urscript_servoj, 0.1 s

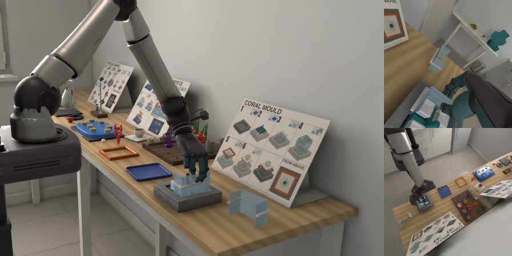R joints -11 46 -9 105 -50 43 134, 498 -88 92, 0 -2 -100, 3 -100 2, 14, tips 15 33 124, 23 63 126, 7 62 125, -10 42 57, -22 40 52. Torso joints 793. Base. Camera -187 -1133 573, 52 82 -25, 85 -53 3
servoj([-0.1881, 0.8006, -0.1514, 1.8408, -0.8714, 0.7568, 2.3443])
rq_move(217)
set_thumb([0.015, 0.033, 0.124])
set_index([0.023, 0.063, 0.126])
set_middle([0.007, 0.062, 0.125])
set_ring([-0.010, 0.042, 0.057])
set_little([-0.022, 0.040, 0.052])
set_torso([0.793])
set_base([0.000, 0.000, 0.0000])

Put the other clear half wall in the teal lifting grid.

rq_move(212)
set_thumb([0.015, 0.031, 0.124])
set_index([0.023, 0.062, 0.125])
set_middle([0.007, 0.063, 0.125])
set_ring([-0.010, 0.041, 0.062])
set_little([-0.022, 0.039, 0.055])
